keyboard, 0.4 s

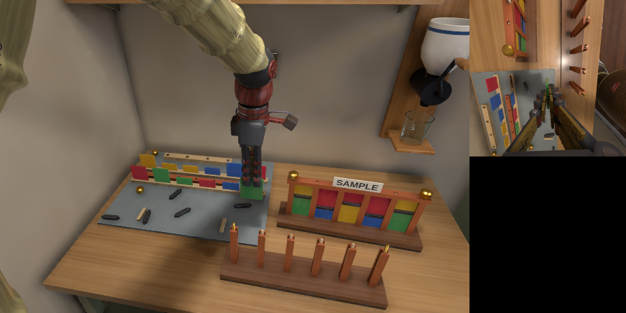R 34 452 555, 0 100 1, -19 1 -98, 4. Base. Camera 1490, -1 57 82, 100 2 0

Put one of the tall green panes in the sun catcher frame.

> a11 r29 s85 x3
